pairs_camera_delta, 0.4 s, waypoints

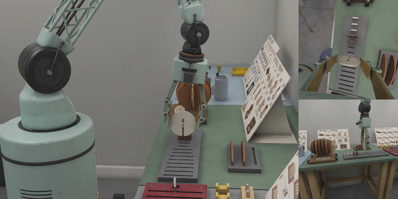R 126 84 1734, -10 95 31, 98 14 -11, 97. Base. Camera 700, -3 -95 -29

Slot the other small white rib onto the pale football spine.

position x=+24 y=-127 z=+97 rotation rx=-0.2 ry=-0.3 rz=+0.6 grip=-9 | base forward=+0 left=+0 turn_left=+0.0
